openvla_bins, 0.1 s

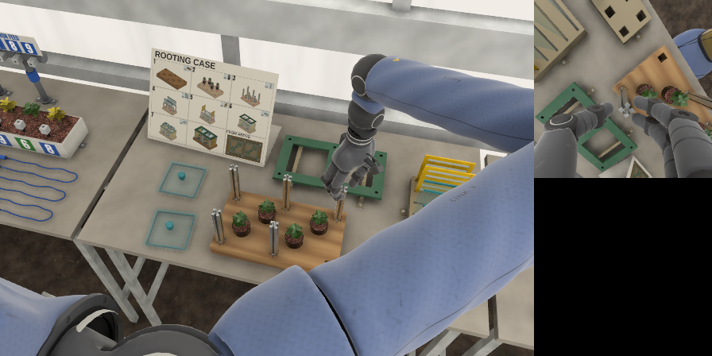R 205 21 1151, -3 62 79, -84 41 -35, 30, tips 0 -27 176, 15 26 178, -15 26 178. Base. Camera 1111, -1 -61 -79

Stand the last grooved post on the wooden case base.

131 120 114 128 128 128 51 128 128 128 128 128 128 128 128 128 128 128 128
